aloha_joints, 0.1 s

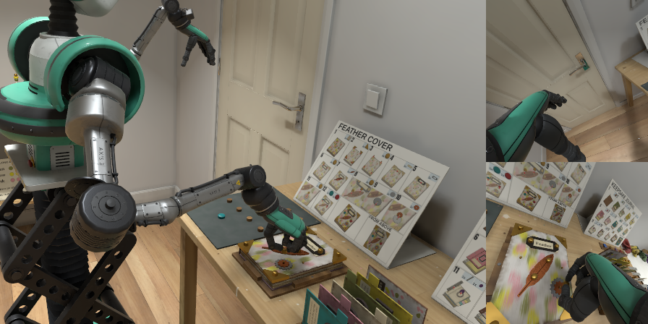R joints -31 48 22 120 25 -67 51, 364 -464 66, -1 1 -100, 80 -60 -1, 2, tips 19 34 106, 18 57 109, 6 45 63, -10 43 56, -22 42 51. L joints 58 30 -14 103 36 -112 20, 537 259 382, 0 0 -100, -100 0 0, 96, tips 15 12 123, 21 -106 124, 4 -106 125, -13 -107 122, -28 -104 102. Torso joints 321. Base. Camera -260 -1100 651, 56 74 -38, 81 -58 7
[1.021, 0.531, -0.238, 1.794, 0.625, -1.953, 0.341, 1.00, 0.015, 0.012, 0.123, 0.021, -0.106, 0.124, 0.004, -0.106, 0.125, -0.013, -0.107, 0.122, -0.028, -0.104, 0.102, -0.540, 0.844, 0.389, 2.102, 0.431, -1.175, 0.890, 0.02, 0.019, 0.034, 0.106, 0.018, 0.057, 0.109, 0.006, 0.045, 0.063, -0.010, 0.043, 0.056, -0.022, 0.042, 0.051, 0.321, 0.000, 0.000, 0.000]

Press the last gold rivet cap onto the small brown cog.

[1.021, 0.532, -0.237, 1.796, 0.625, -1.954, 0.341, 1.00, 0.015, 0.012, 0.123, 0.021, -0.106, 0.124, 0.004, -0.106, 0.125, -0.013, -0.107, 0.122, -0.028, -0.104, 0.102, -0.542, 0.835, 0.379, 2.094, 0.419, -1.158, 0.890, 0.01, 0.019, 0.041, 0.102, 0.020, 0.049, 0.103, 0.006, 0.045, 0.062, -0.010, 0.044, 0.055, -0.022, 0.042, 0.050, 0.321, 0.000, 0.000, 0.000]
